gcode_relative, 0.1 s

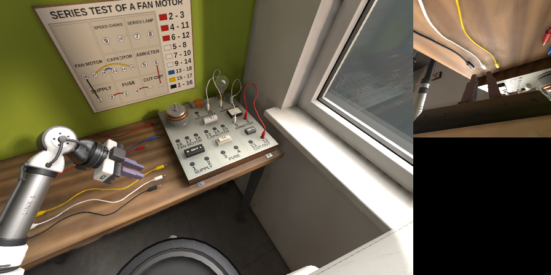R 611 57 68, -9 -61 -79, 99 -14 -1, 21. Base. Camera 244 -28 568, 63 -24 -74, -35 -94 0

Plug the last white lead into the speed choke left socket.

G4 P0
